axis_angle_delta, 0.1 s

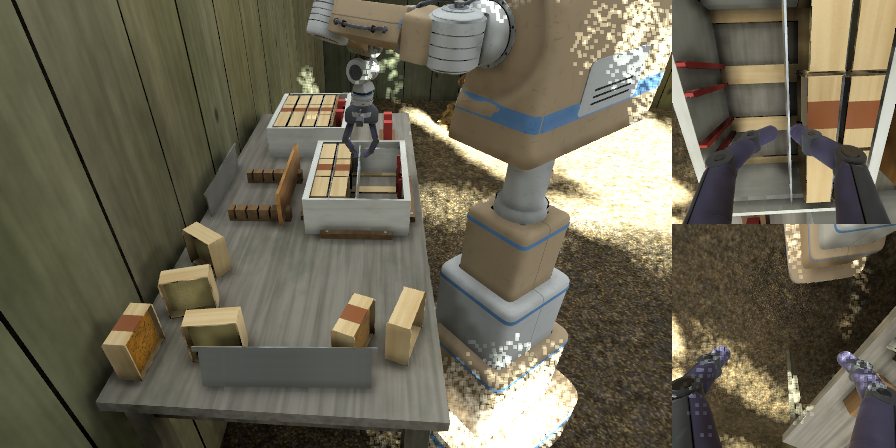R 339 -314 236, 0 0 -100, 16 99 0, 111, tips 0 -64 146, 0 64 146. L 412 200 162, 0 4 -100, 61 79 3, 12, tips 0 14 146, 0 -14 146. Base. Camera -519 860 728, 69 -42 -58, -54 -84 -4

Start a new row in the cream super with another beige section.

right position: 0.0 0.0 0.0; gripper: 11.1; thumb: 0.0 0.0 0.0; index: 0.0 0.0 0.0
left position: -0.1 0.0 0.4; rotation: -0.62 0.75 0.21 2.0; gripper: 1.2; thumb: 0.0 0.0 0.0; index: 0.0 0.0 0.0
base: 0.0 0.0 0.0
